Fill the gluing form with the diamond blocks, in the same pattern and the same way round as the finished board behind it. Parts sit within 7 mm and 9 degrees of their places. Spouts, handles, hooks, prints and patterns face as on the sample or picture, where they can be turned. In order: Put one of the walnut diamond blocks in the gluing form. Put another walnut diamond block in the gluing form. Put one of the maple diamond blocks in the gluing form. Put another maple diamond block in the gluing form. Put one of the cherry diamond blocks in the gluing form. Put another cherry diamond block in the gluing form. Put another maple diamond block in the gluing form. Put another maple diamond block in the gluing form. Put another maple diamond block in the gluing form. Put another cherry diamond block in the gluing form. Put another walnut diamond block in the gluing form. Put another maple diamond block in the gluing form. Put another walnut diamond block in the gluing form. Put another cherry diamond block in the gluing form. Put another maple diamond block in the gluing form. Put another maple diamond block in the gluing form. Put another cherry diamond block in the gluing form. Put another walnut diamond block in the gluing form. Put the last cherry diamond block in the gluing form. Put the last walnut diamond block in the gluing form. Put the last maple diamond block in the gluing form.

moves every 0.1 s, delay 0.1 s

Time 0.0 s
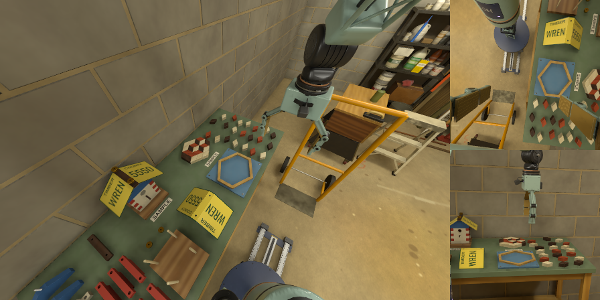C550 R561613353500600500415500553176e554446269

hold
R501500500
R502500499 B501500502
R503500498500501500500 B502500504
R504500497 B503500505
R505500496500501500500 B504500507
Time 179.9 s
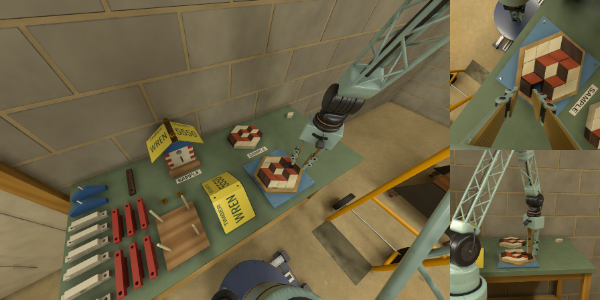C550 R590648354500600500415500552039e574461297

R509499543
R510501550500498500500
R512500553
R512501554501498500500
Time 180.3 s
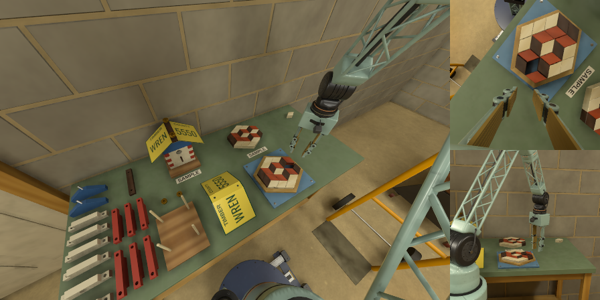C550 R594647374500600499413500550046e575467305

R512501554
R512501554502499499500
R512500554503498499500
R512501554
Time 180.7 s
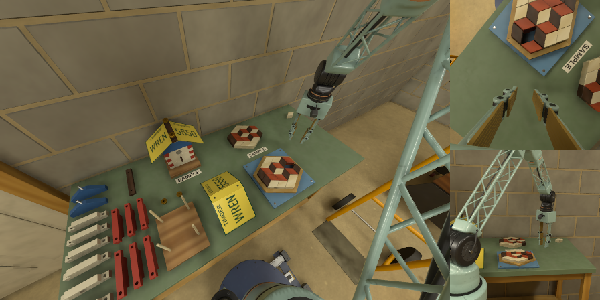C550 R599647395499600498413501549046e578478318

R512501554502498499500
R512501555
R512501555503498500500
R512501555503498500500
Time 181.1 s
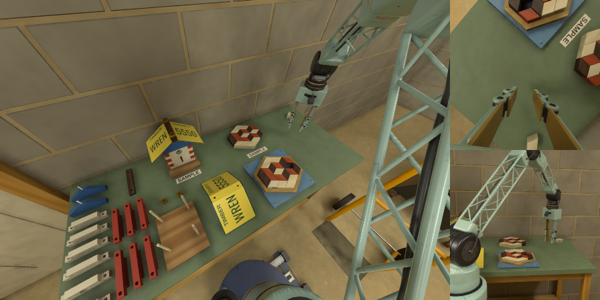C550 R605647422500600497411501546046e581490330

R512502554
R512502555503499499500
R512503554503498499500
R511504550
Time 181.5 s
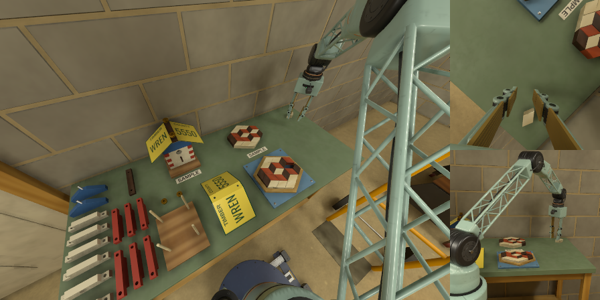C550 R610647445499600498410500544046e584507343

R510506545503498499500
R508506536
R505507527
R503506516
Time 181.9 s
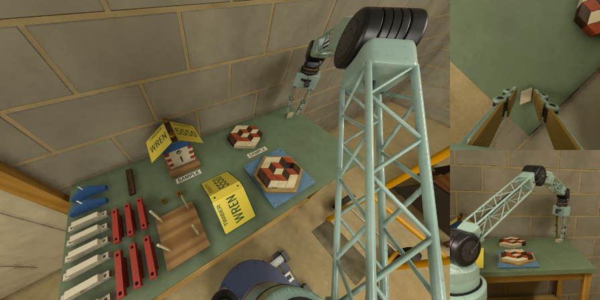C550 R614649462500600498409501542046e586527354

R502505509
hold
hold
hold
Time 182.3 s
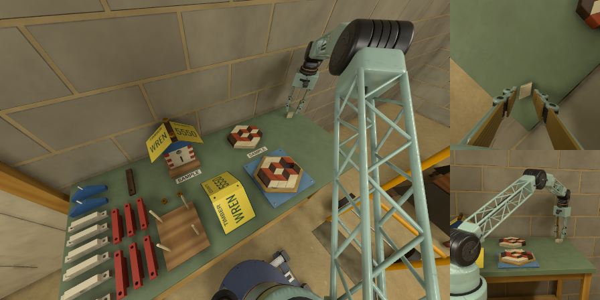C550 R614651466500600500409500542046e587532357

hold
hold
R499510500
R499518500500500500479
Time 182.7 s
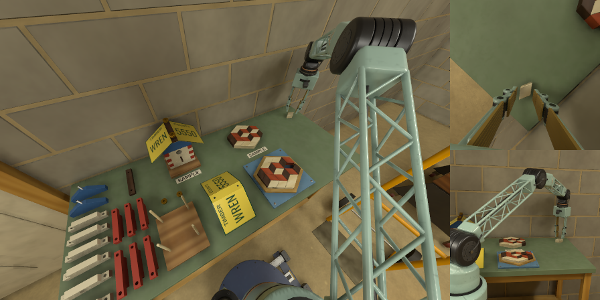C550 R614651466500600500409500542046e586531356

R499517500
R500507500
hold
hold
